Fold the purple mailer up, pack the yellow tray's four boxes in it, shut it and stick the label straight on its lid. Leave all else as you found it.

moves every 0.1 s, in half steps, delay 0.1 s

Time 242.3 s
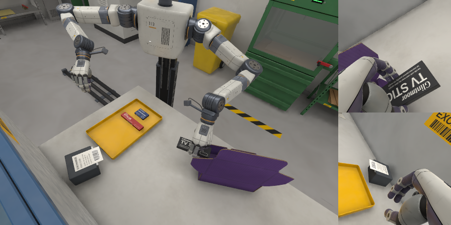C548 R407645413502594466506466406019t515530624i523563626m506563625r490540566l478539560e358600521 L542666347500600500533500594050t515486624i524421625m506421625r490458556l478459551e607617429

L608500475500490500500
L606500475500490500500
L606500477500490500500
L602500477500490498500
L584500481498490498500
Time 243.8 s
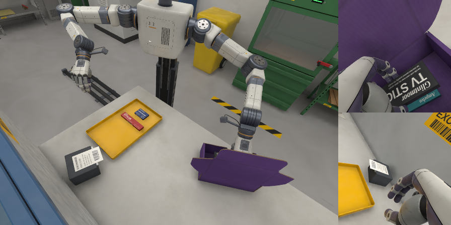C548 R407646413502594466506466406019t515530624i523563626m506563625r490540566l478539560e358600521 L582676336500600500520500598050t515486624i524421625m506421625r490458556l478459551e615615437

L498554496
L500544498
L502532500
L500518500
L500506500
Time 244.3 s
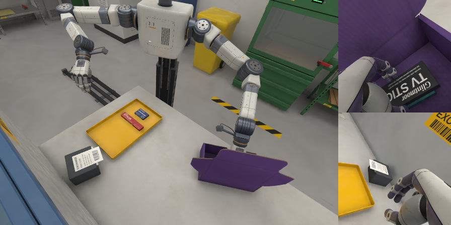C548 R407645413502594466506466406019t515530624i523563626m506563625r490540566l478539560e358600521 L581688335500600500520500598050t515486624i524422625m506421625r490458556l478459551e612620435

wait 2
Lt502489499i499506499m500505499r500499500
Lt500496500i500502500m500502500
Lt500501500i500499500m500499500r500501500
Lt500503500i500497500m500497500r500501500
Lt500505500i500495500m500495500
Lt500507500i500491500m500492500r500500503l500500503
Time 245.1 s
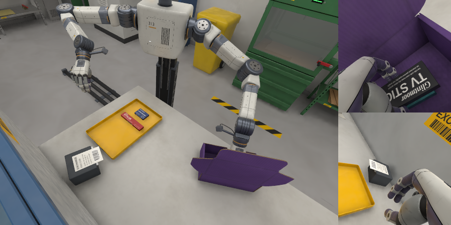C548 R407646413502594466506466406019t515530624i523563626m506563625r490540566l478539560e358600521 L581689335500600500520500598054t515488624i524420625m506419625r490459556l478459551e612620435

Lt500505500i500494500m500494500r500501504l500501503
Lt500502500m500497500r500501507l501502506
Ll500501504
L500500500r500500504
Lr500500502l500500502
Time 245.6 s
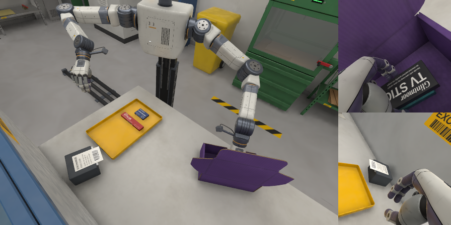C548 R407645413502594466506466406019t515530624i523563626m506563625r490540566l478539560e358600521 L581689335500600500520500598067t515494624i524412625m507413625r490460563l478460556e611620435

Lr500500502
hold
L500496500t500501500i500499500m500499500l501500501
L500474502
L502448504
L502426508l500501501
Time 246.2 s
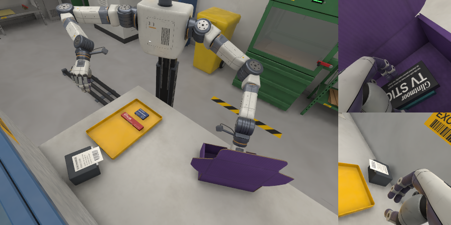C548 R407645413502594466506466406019t515530624i523563626m506563625r490540566l478539560e358600521 L581688335500600500520500598067t515494624i524412625m507412625r490460566l479460559e612619435

L498414514
L480416524500504500500
L461430537500506500500
L439452549502508500500
L423472557502510500500e512482512
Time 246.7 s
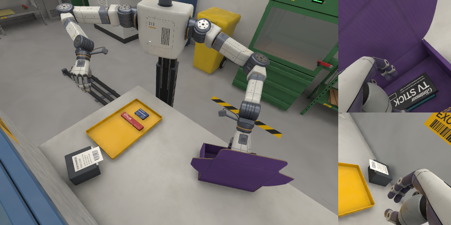C548 R407645413502594466506466406019t515530624i523563626m506563625r490540566l478539560e358600521 L577667341500600499522501597068t515495624i524412625m507412625r490460566l479461560e618612439

L415484561500512500500
L415486561500512502500
L415486561502512502500
L413484561502512500500
L415484561502512500500
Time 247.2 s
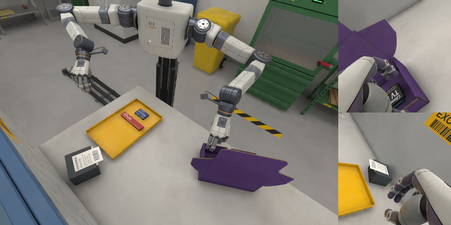C548 R407646413502594466506466406019t515530624i523563626m506563625r490540566l478539560e358600521 L556661357500600499532501595068t515495624i524412625m507412625r490460566l479461560e620610441

L415486561500512500500
L413488561500512500500
L413492561502512500500
L415498561502512500500e472512470
L415504561500512500500
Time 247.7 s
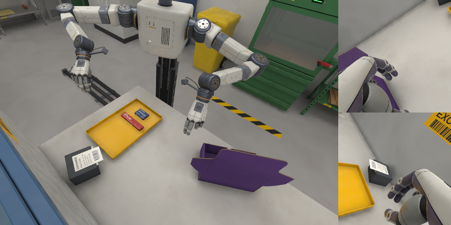C548 R407645413502594466506466406019t515530624i523563626m506563625r490540566l478539560e358600521 L533658373500600500542500591068t515495624i524412625m507412625r490460566l479461560e615613437

L415512561500512500500
L417520561502512500500
L417524559502510500500
L415528561500510502500
L417528561500512502500e442534469
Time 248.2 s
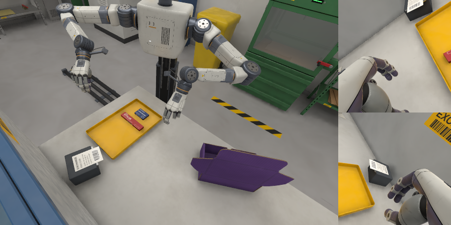C548 R407645413502594466506466406019t515530624i523563626m506563625r490540566l478539560e358600521 L510661389500600500551500586068t515495624i524412625m507412625r490460566l479461560e604620428

L417526559500512500500
L417524559500512500500
L415526561500512500500
L419526561500510500500
L423524557500510500500e422532483
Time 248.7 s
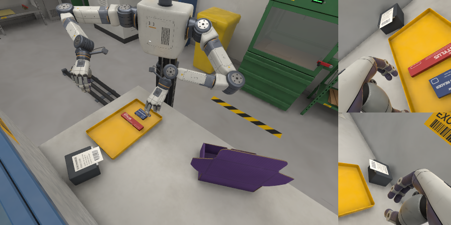C548 R407645413502594466506466406019t515530624i523563626m506563625r490540566l478539560e358600521 L488668405500600500560500580068t515495624i524412625m507412625r490460566l479461560e586630420

L435520547500508500500e434522487
L452516533500506500500
L474510518
L492502506
hold
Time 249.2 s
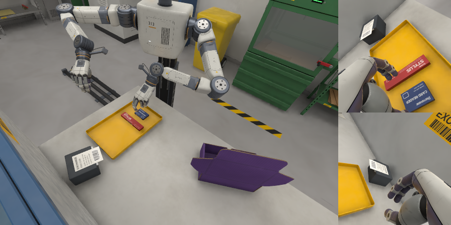C548 R407646413502594466506466406019t515530624i523563626m506563625r490540566l478539560e358600521 L473673416500600500565500576068t515495624i524412625m507412625r490460566l479461560e570637418

hold
L498520500500502500500t500499500i500501500
L494542502t500494500i500503500m500503500l500500499
L494554502t500499500i500501500m500501500l500499500
L496556502t500494500i500503500m500503500l500500499
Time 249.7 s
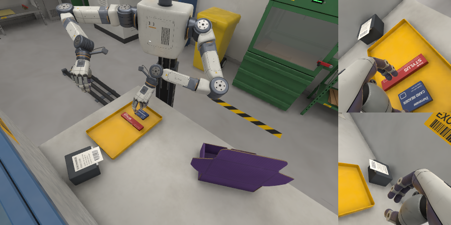C548 R407646413502594466506466406019t515530624i523563626m506563625r490540566l478539560e358600521 L472677416500600500566500575066t515493624i524413625m507412625r490460566l479461560e570639419

L498550500t500502500i499500500m499500500l501500500
L498540500i499500500m499500500
L500536500i500499500m500499500
L500530500t500501500
L500518500
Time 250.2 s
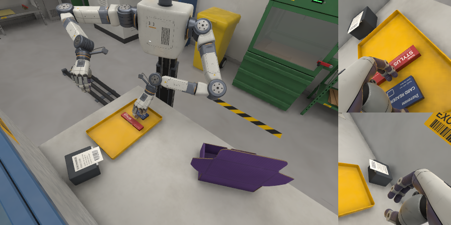C548 R407645413502594466506466406019t515530624i523563626m506563625r490540566l478539560e358600521 L471689416500600500566500575064t515493624i523414625m506414625r490460566l479461559e571644422

hold
hold
hold
Lt500488500i500512500m500512500
hold
Lt500489500i500512500m500512500
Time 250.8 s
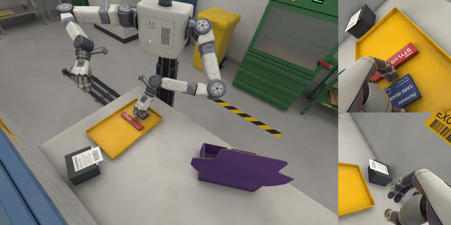C548 R407645413502594466506466406019t515530624i523563626m506563625r490540566l478539560e358600521 L471692416500600500566500575060t515491625i524416625m506416625r490460566l479461559e571645423

Lt500500499i499500500m500499500
Lt500494499i500501499m500501499r500500499l500500499
Lt501488498i499503499m500503498r500500497l500500497
Lt501487498i500506499m500505498
Lt501486498i499508499m500508498r500500497l501500497
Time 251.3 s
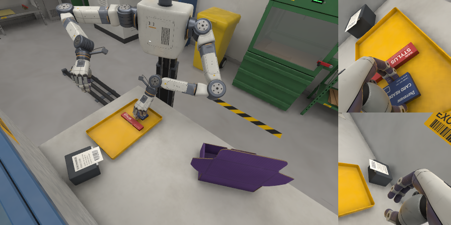C548 R407645413502594466506466406019t515530624i523563626m506563625r490540566l478539560e358600521 L471692416500600500566500575047t515484624i524423625m506422625r490460565l479461558e571645423

Li500509499m500508499r500500497l501499498
Ll501499498
Lr500500497l500500498
L500486500e500488492
L500462500i499507499r500499497l500500498e500480486
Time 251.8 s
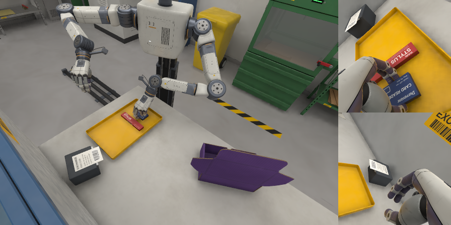C548 R407645413502594466506466406019t515530624i523563626m506563625r490540566l478539560e358600521 L471692416500600500566500576045t515484624i524424625m507423625r490460560l479460554e571645423

L510442492e508472484
L530436482500496500500e526466484
L552442465500492500500t501486498r499499498l500499499
L571460449502490500500
L581474441502490500500
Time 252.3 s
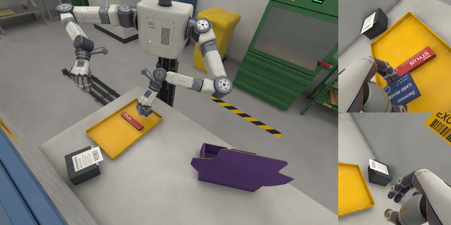C548 R407646413503594466506466406019t515530624i523563626m506563625r490540566l478539560e358600521 L479677411500600500563500578045t515484624i524424625m507423625r490459557l479460552e576637420

L587480437500490500500r500498499l500499499
L585480439500490500500
L585480441500488500500e572454525
L585478439500488500500
L583480439500488500500
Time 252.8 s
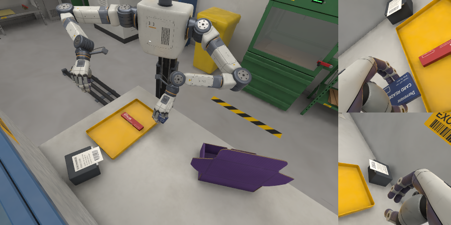C548 R407645413502594466506466406019t515530624i523563626m506563625r490540566l478539560e358600521 L502672395500600500555500584045t515484624i524424625m507423625r490457556l478458551e597627425

L585480439500488500500
L585480439500488500500
L585482439500488500500
L583486439500490498500
L585492439500490498500
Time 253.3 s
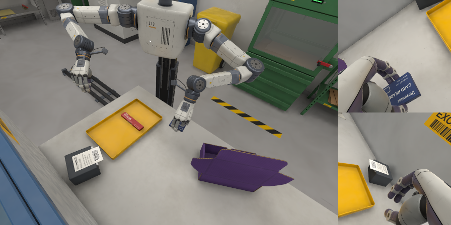C548 R407646413502594466506466406019t515530624i523563626m506563625r490540566l478539560e358600521 L522667380499600500546500589045t515484624i524424625m507423625r490457556l478458551e611617434

L585494439498488500500
L587498437498488500500
L587500439500488500500e518478516
L587500439500488500500
L585498439500488500500
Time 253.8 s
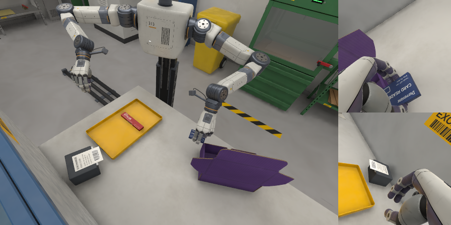C548 R407645413502594466506466406019t515530624i523563626m506563625r490540566l478539560e358600521 L545666364500600500537500593045t515484624i524424625m507423625r490457556l478458551e618612440

L585500439500488500500
L589500437498488500500
L587500439498488500500
L585500439500488498500
L573500445500490500500
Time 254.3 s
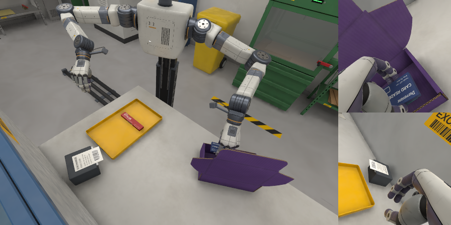C548 R407645413502594466506466406019t515530624i523563626m506563625r490540566l478539560e358600521 L571666346500600500525500597045t515484624i524424625m507423625r490457556l478458551e619610441

L557500457500492500500
L540500473
L516498490498498498500
L502498498
hold
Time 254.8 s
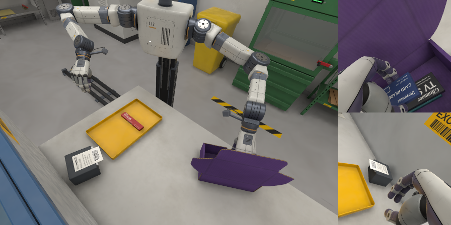C548 R407645413502594466506466406019t515530624i523563626m506563625r490540566l478539560e358600521 L582666338500600500521500598045t515484624i524424625m507423625r490457556l478458551e617611438

L500500500
L500512498
L500530494
L498548490
L498560488e484516486
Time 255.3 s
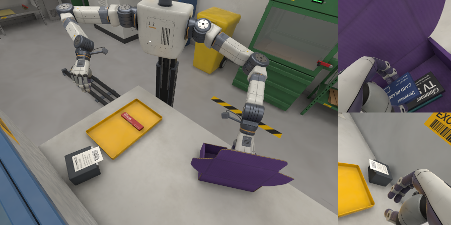C548 R407645413502594466506466406019t515530624i523563626m506563625r490540566l478539560e358600521 L582670337500600500521500598045t515484624i524424625m507423625r490457556l478458551e617612438

L498560490
L498552494
L500542500
L500532500
L500522500
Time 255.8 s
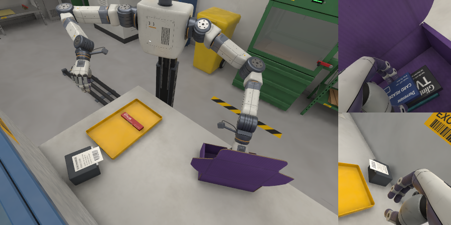C548 R407646413502594466506466406019t515530624i523563626m506563625r490540566l478539560e358600521 L581683335500600500521500598045t515484624i524424625m507423625r490457556l478458551e613617435

hold
L500508502
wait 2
Lt501493499i500504499m500504499
Lt500499500i500500501m500501500
Lt500502500i500498500m500498500
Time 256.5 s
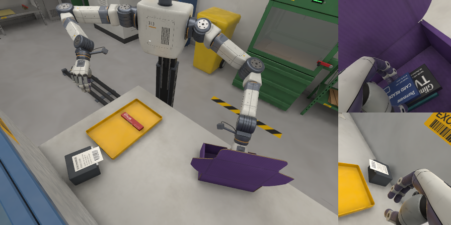C548 R407645413502594466506466406019t515530624i523563626m506563625r490540566l478539560e358600521 L581685335500600499521501598046t515484624i524424625m507423625r490457556l478458551e612618435

Lt500504500i500496500m500496500
Lt500508500i500492500m500492500r500501502l500501501
Lt500508500i500491500m500491500r500504504l501503503
Lt500504500i500495500m500495500r500501505l501502505
Li500499500r500501503
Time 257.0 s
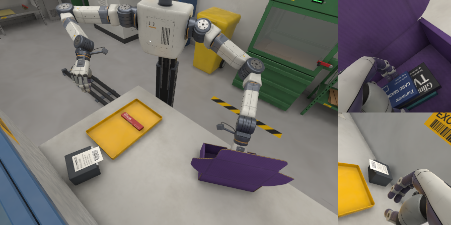C548 R407645413502594466506466406019t515530624i523563626m506563625r490540566l478539560e358600521 L581686335500600500521500598064t515493624i524414625m507414625r490459559l479461553e612618435

Lt500499500r500499505l500500502
Ll500499503
hold
Lr500500502l500500503
hold
L500486502t500497500i500501500r500501501
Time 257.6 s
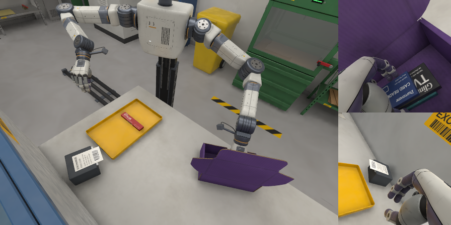C548 R407645413502594466506466406019t515530624i523563626m506563625r490540566l478539560e358600521 L581686335500600500521500598063t515492624i524414625m507414625r490459565l478460558e612618435

L500462504t500492500i500503500m499503500r500501500l501500500
L500436508t500497500i500501500m500501500r500501501l501500500
L498418514t500493500i500504500m500504500r500500499
L480418522500502502500t500501500r500500501
L450438533502506502500t500495500r500500499
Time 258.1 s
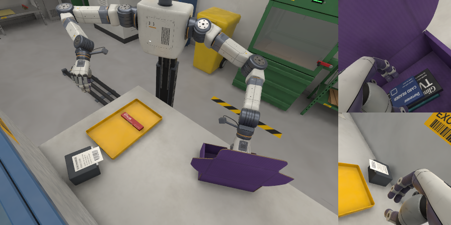C548 R407646413502594466506466406019t515530624i523563626m506563625r490540566l478539560e358600521 L581674337500600499521500598056t515487624i524416625m507416625r490460566l479461559e616613437

L427460543502510500500t500502500r500500501
L411474547500510500500t500502500e504490502
L407482549500510500500e498490494
L407486549502512500500e494500492
L405486549502512500500e488506486
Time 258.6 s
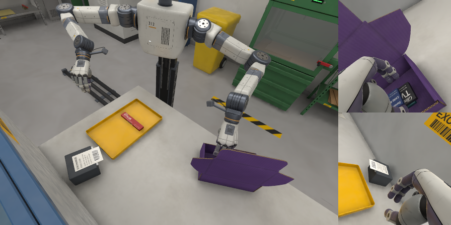C548 R407646413502594466506466406019t515530624i523563626m506563625r490540566l478539560e358600521 L562663348500600499528501596053t515487624i524419625m507418625r490460566l479461559e618610439

L407486549500512500500
L407486549500512500500
L407486549502512500500
L407486547502510502500
L407490549500510502500
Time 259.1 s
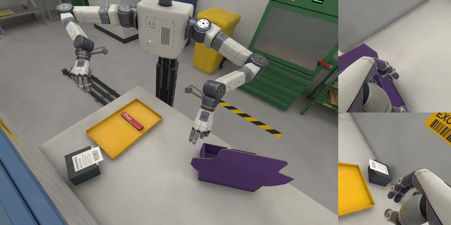C548 R407645413502594466506466406019t515530624i523563626m506563625r490540566l478539560e358600521 L537659361500600500538500592054t515487624i524419625m507418625r490460566l479461559e613612434

L407498549500512500500
L407504549500512500500e456516465
L407512549500512500500e449514463
L407518549500512500500
L407522549502512500500
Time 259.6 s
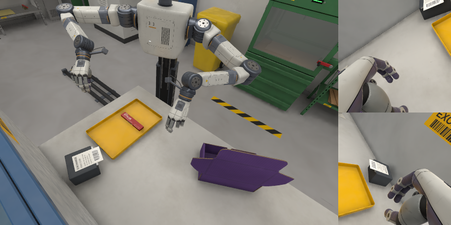C548 R407646413502594466506466406019t515530624i523563626m506563625r490540566l478539560e358600521 L513658374500600499547500588054t515487624i524419625m507418625r490460566l479461559e603616425

L409526547502510500500
L409526549500510500500
L409526549500512500500
L409526549500512500500e424526477
L409526547500510500500e422526481
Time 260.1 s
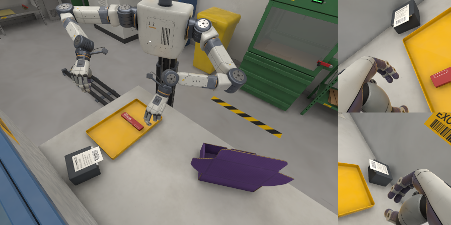C548 R407645413502594466506466406019t515530624i523563626m506563625r490540566l478539560e358600521 L488665387500600500556500583054t515487624i524419625m507418625r490460566l479461559e585625417

L409526547500510500500e420524485
L409526549500512502500e420524489
L421522543500510502500
L436516533500508500500
L460510521
